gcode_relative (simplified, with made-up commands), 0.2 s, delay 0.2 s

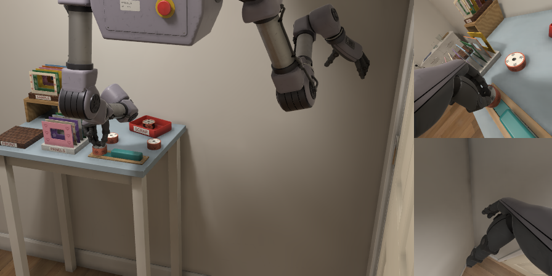R 535 -443 341, 46 15 -88, 13 -99 -10, 96, tips 15 -12 123, 26 105 124, 5 106 125, -16 106 122, -40 102 103. L 307 371 49, -1 0 -100, -30 -95 0, 18, tips 15 -30 124, 22 -65 126, 5 -62 125, -12 -43 56, -28 -39 51. Base. Camera -1211 -495 816, 88 27 -40, 29 -96 1

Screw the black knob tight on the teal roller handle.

T2 G91 G1 X-0.5 Y0.3 Z0.4 A-0.1 B-0.3 C-21.7 S3.1
